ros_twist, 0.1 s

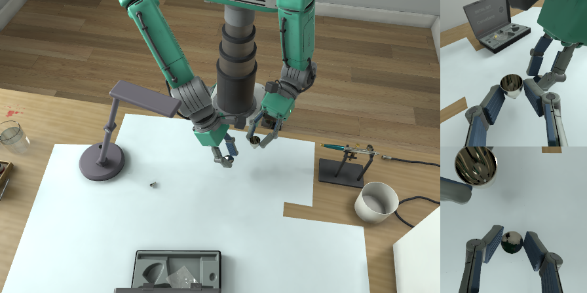R 545 134 61, 5 46 -89, 99 -11 0, 30. L 500 192 109, 89 -27 -37, -29 -96 0, 27. Base. Camera 1035 264 848, -54 -17 -82, -31 95 0

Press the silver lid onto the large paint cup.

right_twist: {linear: {x: -0.021, y: 0.011, z: 0.203}, angular: {x: 0.04, y: 0.01, z: 0.00}}
right_gripper: {position: 0.026}
left_twist: {linear: {x: 0.000, y: 0.000, z: 0.000}, angular: {x: 0.00, y: 0.00, z: 0.00}}
left_gripper: {position: 0.000}
cmd_vel: {linear: {x: 0.000, y: 0.000}, angular: {z: 0.00}}
